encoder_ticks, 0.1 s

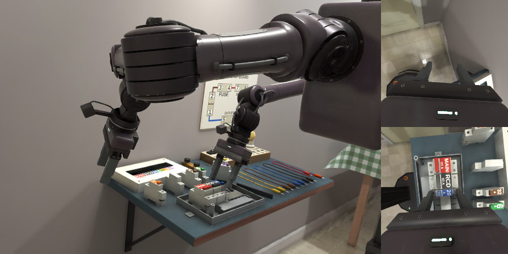R joints 70 29 -97 105 -56 -15 -113, 389 29 79, 2 37 -93, 100 0 2, 57. L joints 26 79 -33 114 -75 -27 5, 446 405 157, 30 14 -94, 90 -36 23, 63. Torso joints 793. Base. Camera -228 791 458, 70 -68 -22, -67 -73 12
2849,2379,948,3240,1411,1882,766,57,2342,2948,1677,3344,1191,1739,2100,63,793,0,0,2048

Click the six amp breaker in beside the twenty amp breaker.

2881,2384,974,3249,1368,1919,792,63,2342,2948,1676,3343,1191,1739,2099,63,793,0,0,2048
